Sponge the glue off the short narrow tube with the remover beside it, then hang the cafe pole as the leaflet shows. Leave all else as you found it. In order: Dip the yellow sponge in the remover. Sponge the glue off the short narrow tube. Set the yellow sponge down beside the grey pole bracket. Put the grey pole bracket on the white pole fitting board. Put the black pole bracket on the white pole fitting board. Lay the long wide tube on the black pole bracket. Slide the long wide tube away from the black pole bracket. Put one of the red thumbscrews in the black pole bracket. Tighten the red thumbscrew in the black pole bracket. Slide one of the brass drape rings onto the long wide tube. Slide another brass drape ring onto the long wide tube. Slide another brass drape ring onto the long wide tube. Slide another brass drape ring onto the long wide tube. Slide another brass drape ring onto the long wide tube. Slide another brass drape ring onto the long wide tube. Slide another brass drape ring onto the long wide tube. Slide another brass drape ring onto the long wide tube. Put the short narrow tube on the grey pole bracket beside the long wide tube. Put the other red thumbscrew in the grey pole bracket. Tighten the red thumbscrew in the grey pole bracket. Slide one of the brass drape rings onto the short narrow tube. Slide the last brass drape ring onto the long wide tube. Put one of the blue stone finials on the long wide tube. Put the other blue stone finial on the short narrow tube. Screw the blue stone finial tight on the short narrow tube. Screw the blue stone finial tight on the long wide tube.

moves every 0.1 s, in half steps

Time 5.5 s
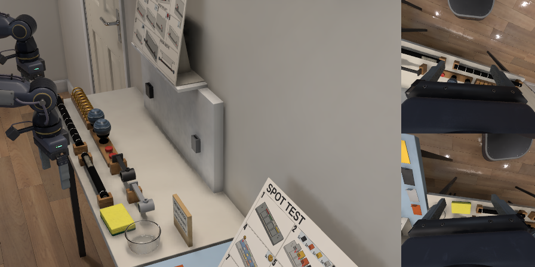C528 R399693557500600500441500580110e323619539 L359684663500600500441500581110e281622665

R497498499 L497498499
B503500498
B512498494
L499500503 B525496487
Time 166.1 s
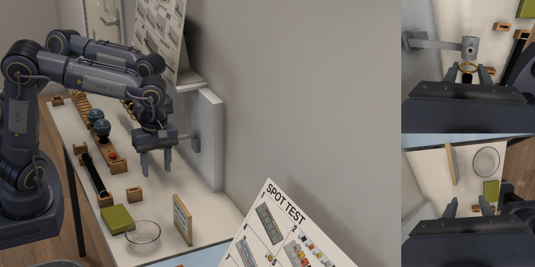C528 R463696565499600500408499461050e387618567 L457703626500600500408500461046e388639663

L480498540502500499500
L468496574e469466557
L458496599
L452496612
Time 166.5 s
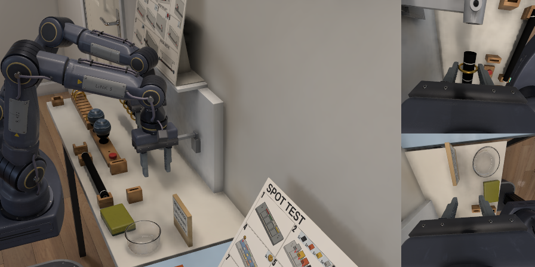C528 R463696565499600500408499461050e387618567 L450703643501600500408501461046e381633674

L452498605
L466500573501500502500
L481504542501500502516
L491504520
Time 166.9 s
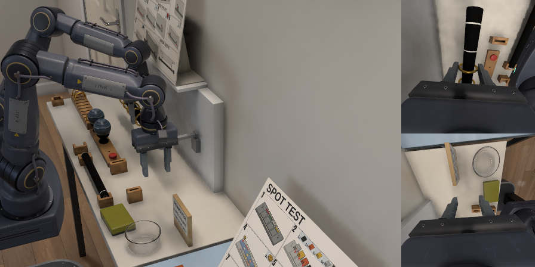C528 R463696565499600500408499461050e387618567 L445704657500600500408500461046e373627684

hold
hold
L497498499
hold
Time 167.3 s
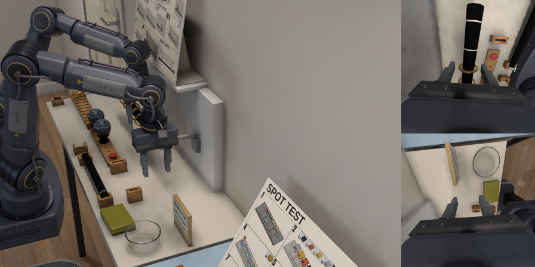C528 R463696565499600500408499461050e387618567 L444704657500600501408500461062e373627684

hold
hold
L497482499
L496464500
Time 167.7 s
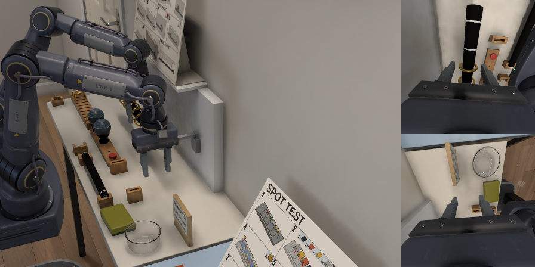C528 R463696565499600500408499461050e387618567 L444702657500600501408500461062e373627684

L487444501
L471438506
L437452513
L408478522
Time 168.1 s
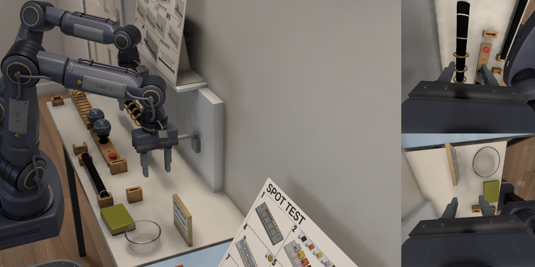C528 R463696565499600500408499461050e387618567 L435691659500600501408500461062e365623686

L387490542
L386498564
L401506587
L418510607
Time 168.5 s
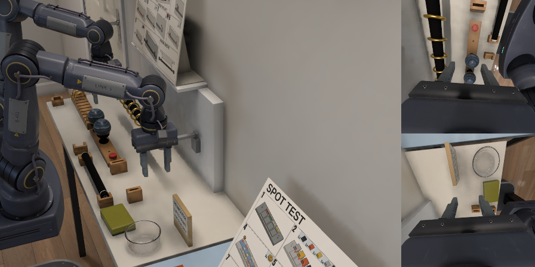C528 R463696565499600500408499461050e387618567 L414692674500600500408501461062e342618695

L434512617
L440514622
L441516624
L442516623
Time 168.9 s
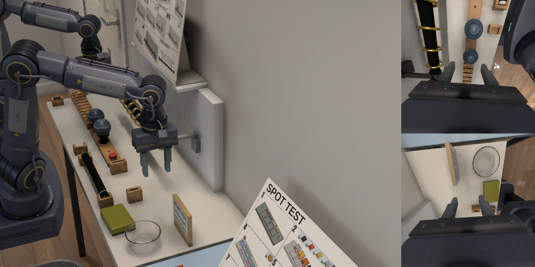C528 R463696565499600500408499461050e387618567 L403694696500600500408500461062e326618701

L442516623
L443514620500500500500
L441514621
L442516623
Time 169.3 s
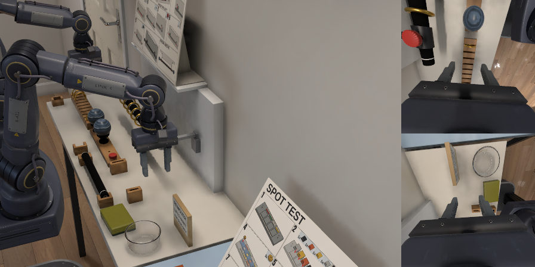C528 R463696565499600500408499461050e387618567 L389698725500600500408500461062e317619701

L444516622
L444516622
L446528614
L451544606
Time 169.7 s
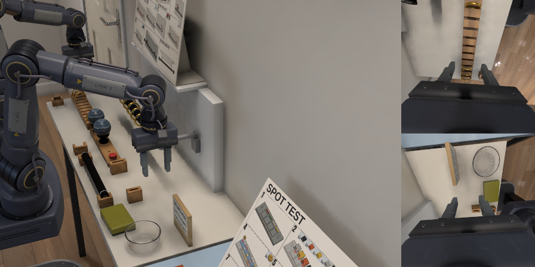C528 R463696565499600500408499461050e387618567 L377704751500600500408500461062e320619702

L464564579
L478578551
L488568526
L495546510
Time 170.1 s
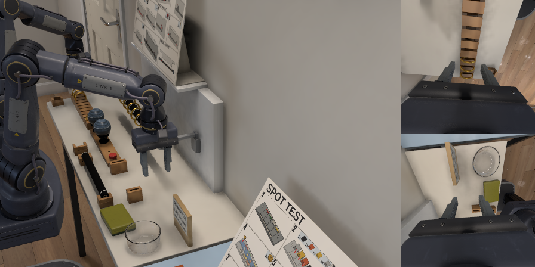C528 R463696565499600500408499461050e387618567 L373718761500600500408500461062e330621707

L498522501
L499506498
hold
hold
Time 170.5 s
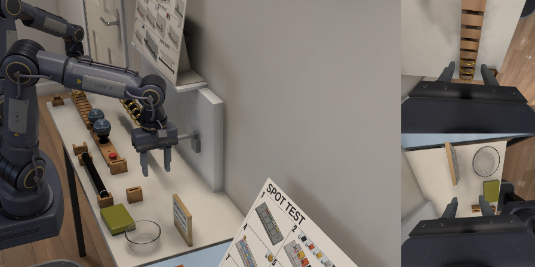C528 R463696565499600500408499461050e387618567 L373720761500600500408500461062e331621708

hold
hold
hold
L501500497
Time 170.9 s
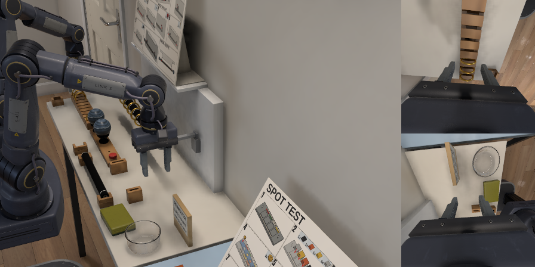C528 R463696565499600500408499461050e387618567 L373720761500600500408500461062e331621708

hold
hold
hold
L498508501
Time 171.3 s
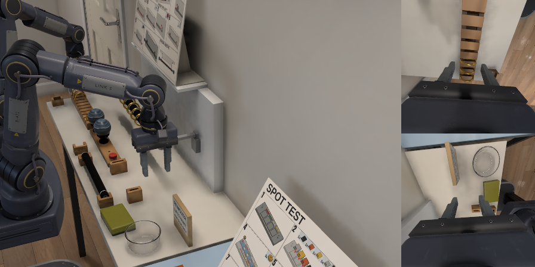C528 R463696565499600500408499461050e387618567 L373720761500600500408500461062e331621708

L498518501
L497532499
L496540498
L497536499
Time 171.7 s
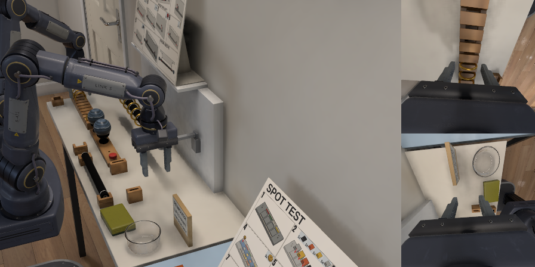C528 R463696565499600500408499461050e387618567 L373728761500600500408500461062e335622710

L497524499499500498478
L497512499
hold
hold
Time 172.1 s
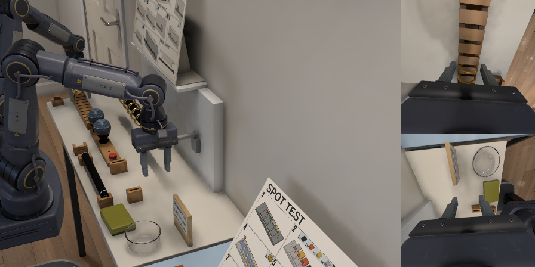C528 R463696565499600500408499461050e387618567 L372730761500600500408500461052e336623711

hold
hold
L499496498
L497482499500500500493
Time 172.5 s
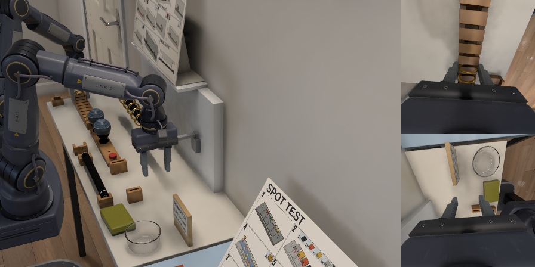C528 R463696565499600500408499461050e387618567 L373730761500600500408500461046e336623711

L497462499500500500504
L498426501
L501398497
L505386485
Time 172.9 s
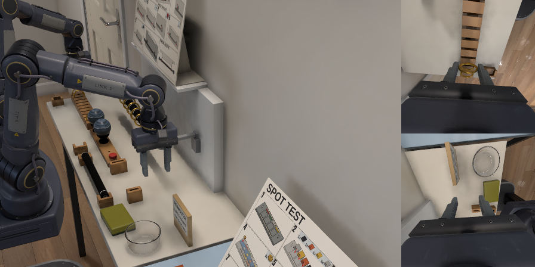C528 R463696565499600500408499461050e387618567 L373713761501600500408501461046e329620707

L513394468
L532426438
L549460408
L560484388
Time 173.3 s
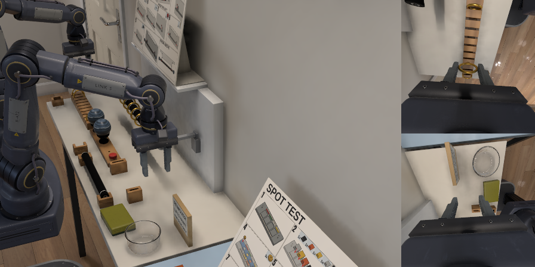C528 R463696565499600500408499461050e387618567 L379699749500600500408500461046e320619702

L562494384
L563500378
L563500378
L564500375
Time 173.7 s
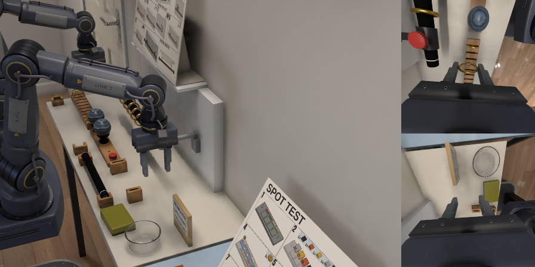C528 R463696565499600500408499461050e387618567 L395699720500600500408500461046e321619702

L561500379500500500500
L559502376
L556504378
L556504374
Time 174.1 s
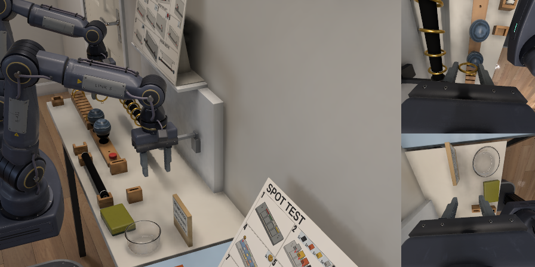C528 R463696565499600500408499461050e387618567 L407699697500600501408500461046e332618701

L553504377
L554506372
L552506376
L552506376
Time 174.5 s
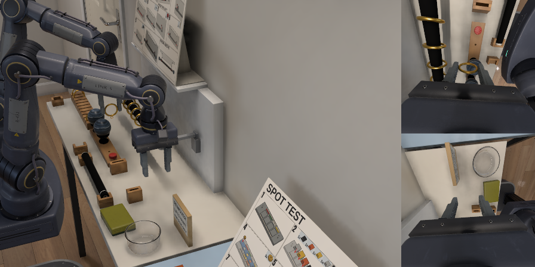C528 R463696565499600500408499461050e387618567 L420701667499600501408500461046e348619694

L553504377
L554504375
L551506378
L553506373
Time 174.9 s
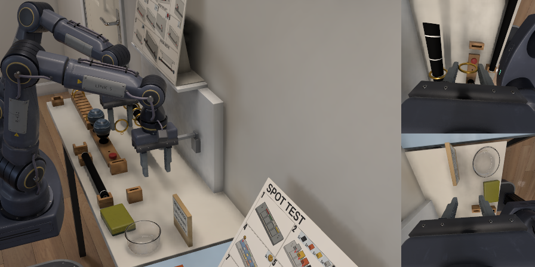C528 R463696565499600500408499461050e387618567 L431702640499600500408500461046e365622681

L554504379
L559504402
L564504436
L575502481
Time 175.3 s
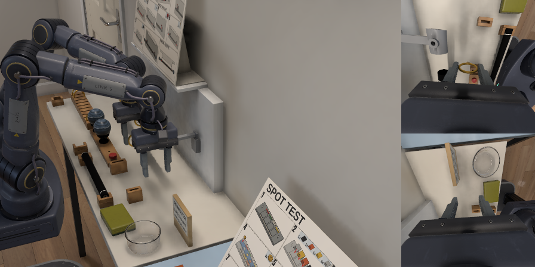C528 R463696565499600500408499461050e387618567 L445703621499600500408500461046e379631665

L577498518
L565498528
L543498520
L521498511
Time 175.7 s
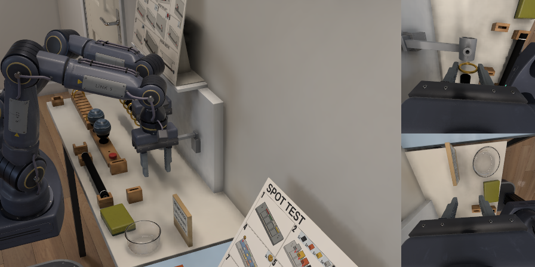C528 R463696565499600500408499461050e387618567 L457703625500600500408500461046e388639662

hold
hold
hold
hold
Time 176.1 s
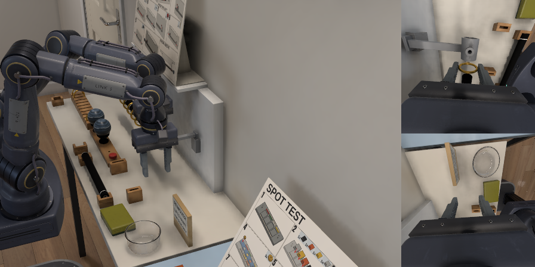C528 R463696565499600500408499461050e387618567 L458703626500600500408500461046e388640662

hold
L498498504
L496498505
hold
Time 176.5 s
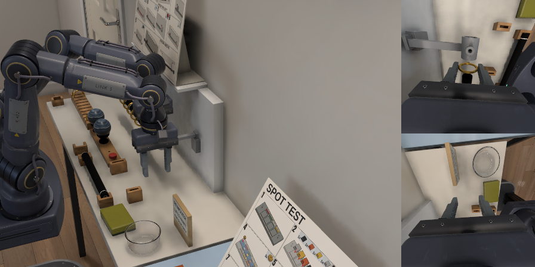C528 R463696565499600500408499461050e387618567 L457703626500600500408500461046e388639662

hold
hold
L493498511
L485498526
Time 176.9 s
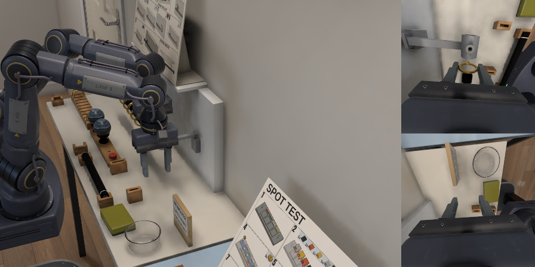C528 R463696565499600500408499461050e387618567 L457703627500600500408500461046e387639663

L476498553
L469498571500498500500
L467498575e469470557
L470498568
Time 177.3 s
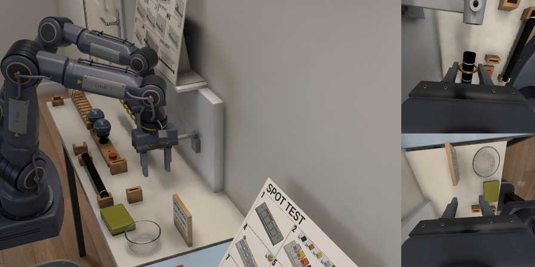C528 R463696565499600500408499461050e387618567 L452703640500600500408500460046e381632673

L477502547
L487504525500500500516
L493502511
L496500505
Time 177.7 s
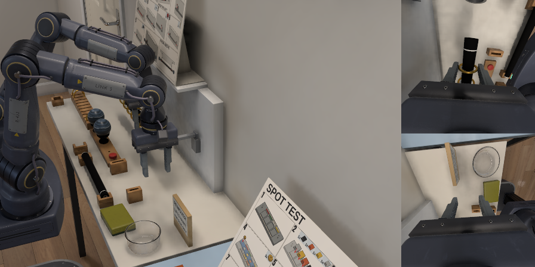C528 R463696565499600500408499461050e387618567 L449704647500600500408500460052e378630678

hold
hold
hold
hold
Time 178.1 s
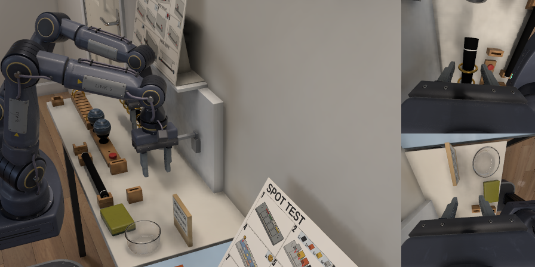C528 R463696565499600500408499461050e387618567 L449704647500600500408500460062e378630678

hold
L497482499
L496464500
L485444502
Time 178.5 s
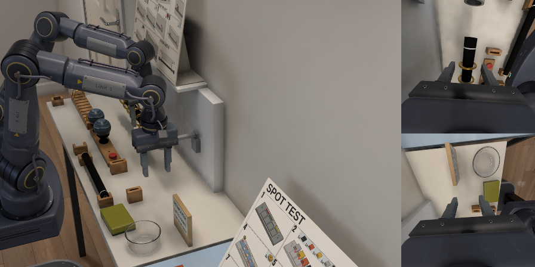C528 R463696565499600500408499461050e387618567 L448699647500600500408500460062e377629678

L468438506
L436452514
L404478524
L385490546
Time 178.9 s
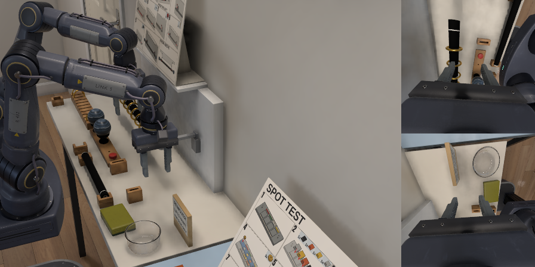C528 R463696565499600500408499461050e387618567 L436691649500600500408500460062e365623682

L386496566
L404504593
L425510610
L435512623
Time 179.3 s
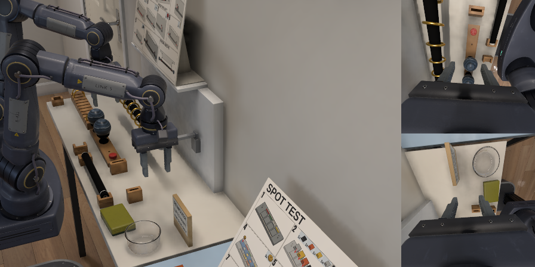C528 R463696565499600500408499461050e387618567 L414692671501600500408500460062e343618694

L439512625
L442512626
L442512626
L442512626
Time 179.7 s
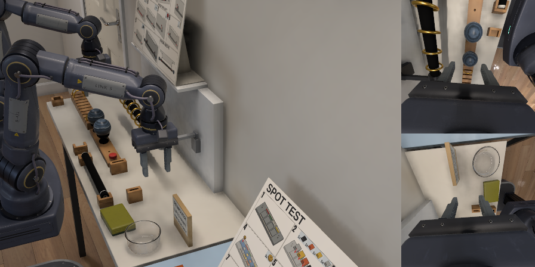C528 R463696565499600500408499461050e387618567 L402695697500600499408500460062e327618700

L443512625
L443512625
L442514626
L442512626
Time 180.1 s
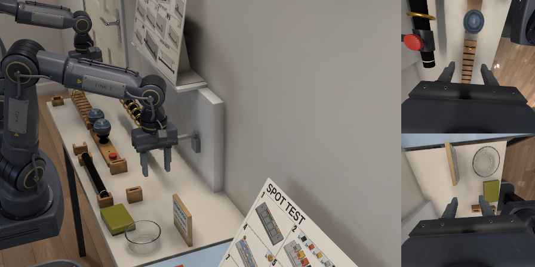C528 R463696565499600500408499461050e387618567 L389698724500600499408500460062e318619701

L443512625502502499500
L443512625
L444514622
L445526619
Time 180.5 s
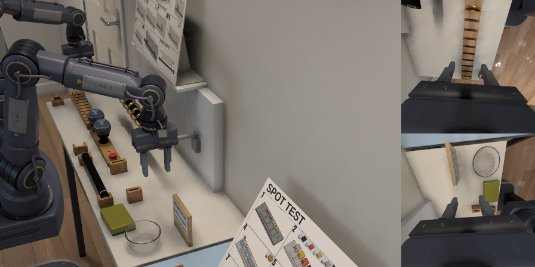C528 R463696565499600500408499461050e387618567 L378701750501600500408500461062e319619702

L451540611
L461564585
L474578556
L486570530
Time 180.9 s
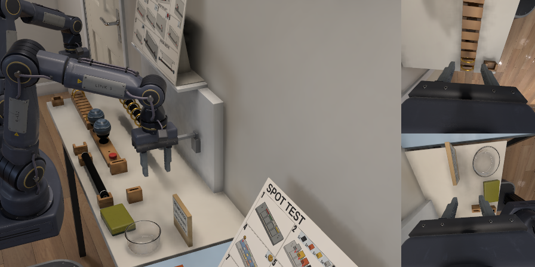C528 R463696565499600500408499461050e387618567 L370714766500600500408500461062e331621708

L495546510
L498522501
hold
L500500500
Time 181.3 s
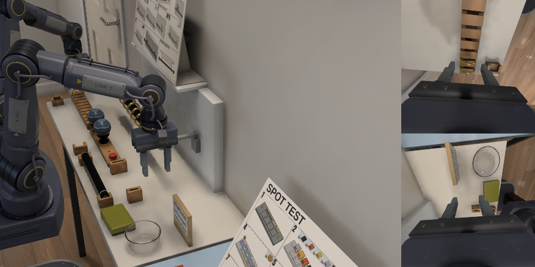C528 R463696565499600500408499461050e387618567 L370720768500600500408500461062e334622710

hold
hold
hold
L501498497
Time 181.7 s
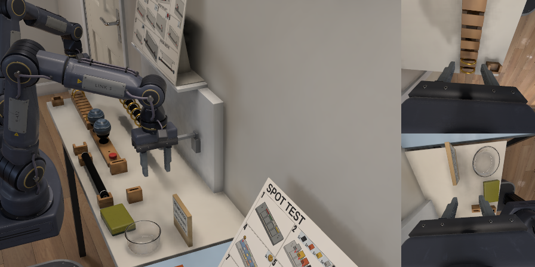C528 R463696565499600500408499461050e387618567 L370720768500600500408500461062e334622710

hold
hold
hold
L497508499
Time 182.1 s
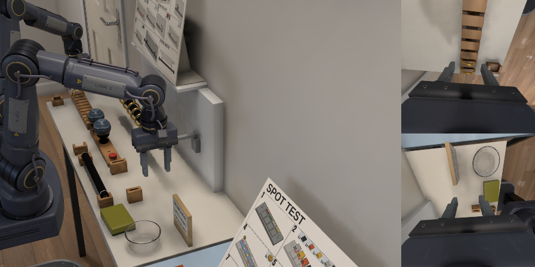C528 R463696565499600500408499461050e387618567 L370720767501600500408501461062e334622710

L497518499
L496532498
L496542498
L496538498
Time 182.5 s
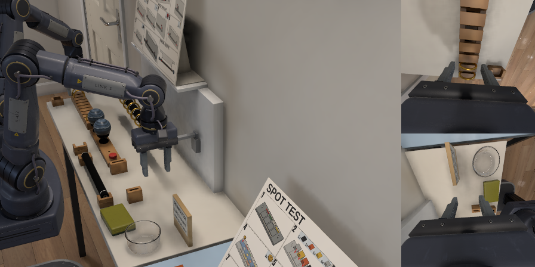C528 R463696565499600500408499461050e387618567 L370728767500600500408500461062e337623712

L497526499500500500478
hold
hold
hold
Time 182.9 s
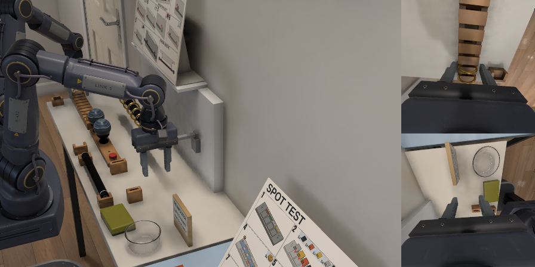C528 R463696565499600500408499461050e387618567 L370730767500600500408500461048e338624713

hold
L497500499
L497496499
L498482501500500500493
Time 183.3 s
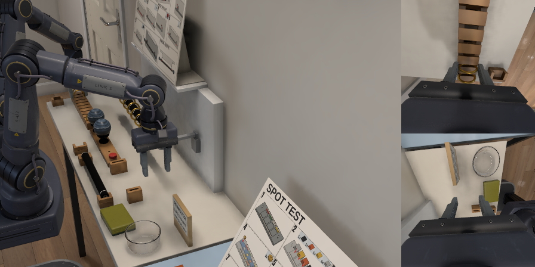C528 R463696565499600500408499461050e387618567 L370730767500600500408500461046e338624713

L500460500500500500504
L499424498
L500394496
L507384484
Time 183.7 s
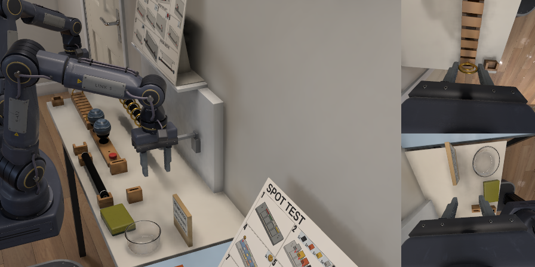C528 R463695565499600500408499461050e387618567 L370712767501600500408501461046e331621708

L518394465
L537428430
L551464400
L560486380
